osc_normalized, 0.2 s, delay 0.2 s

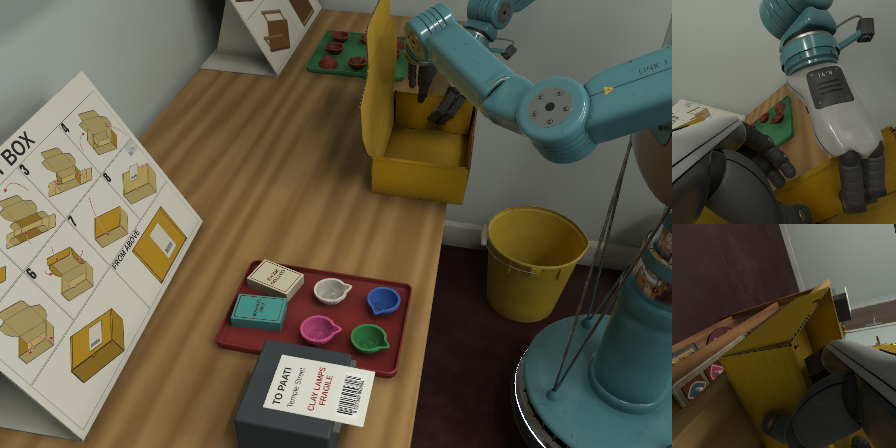R 496 -123 34, 47 3 -88, -5 100 0, 10, tips 18 37 123, 21 64 123, 4 62 125. L 535 -94 102, 5 -17 -98, -26 95 -18, 30, tips 15 -25 124, 21 -69 125, 4 -69 126. Base. Camera 443 1048 700, 17 -75 -64, -98 -22 0

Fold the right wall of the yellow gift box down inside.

[0.000, 0.000, 0.000, 0.000, 0.000, 0.000, 1.00, 0.000, 0.000, 0.000, 0.000, 0.000, 0.000, 0.000, 0.000, 0.000, 0.000, 0.000, 0.000, 0.000, 0.000, 0.000, 0.38, 0.000, 0.000, 0.000, 0.000, 0.000, 0.000, 0.000, 0.000, 0.000, 0.000, 0.000, 0.000]
